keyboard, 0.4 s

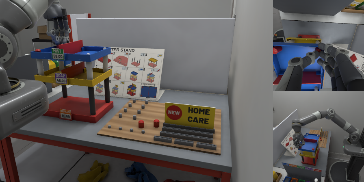R -397 150 1227, 1 100 4, 32 -4 94, 0, tips 0 -10 175, 30 7 177, 0 11 178, -30 7 177. Base. Camera 491, 0 33 94, 100 1 0

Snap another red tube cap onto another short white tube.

> d47 r45 s31 z34 thumb 0 -24 2 index 0 21 1 middle 0 21 1 ring 0 21 1
